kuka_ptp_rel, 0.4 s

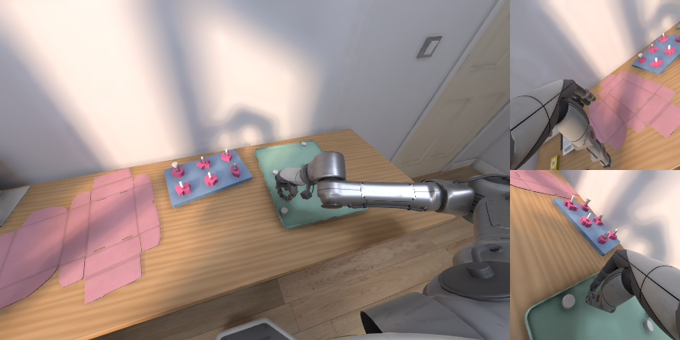R joints 30 70 -55 134 36 -56 46, 516 -233 47, 0 0 -100, 86 51 0, 3, tips 16 35 134, 17 62 136, 7 47 73, -11 44 64. L joints -31 79 62 139 89 -85 33, 380 500 326, 0 0 -100, -100 0 0, 104, tips 9 10 133, 25 -112 135, 7 -113 135, -11 -113 131. Torso joints 654. Base. Head -15 44. Camera 132 -21 596, 69 -18 -70, -26 -97 0

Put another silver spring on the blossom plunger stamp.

R: PTP_REL {A1 13.53, A2 -7.32, A3 -0.41, A4 -1.69, A5 7.80, A6 -10.32, A7 2.66}
R: GRIP(0.5)
R: SET_thumb({thumb_x -0.9, thumb_y -1.1, thumb_z 0.0})
R: SET_ring({ring_x 0.0, ring_y 1.0, ring_z -1.1})
L: PTP_REL {A1 0.03, A2 0.12, A3 0.02, A4 -0.08, A5 0.07, A6 -0.02, A7 0.03}
